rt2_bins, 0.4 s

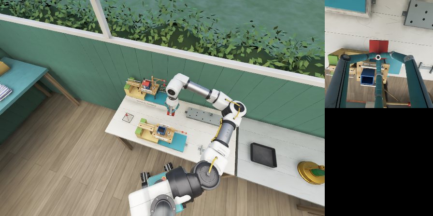R 485 -238 232, 0 0 -100, -86 -52 0, 10, tips 0 -14 199, 10 5 199, -8 5 198. Base. Camera 56 -31 1101, 48 -15 -86, -31 -95 0

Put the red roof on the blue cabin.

0 117 144 132 128 128 71 255 128 128 128 128 128 128 128 128 128 128 128 128
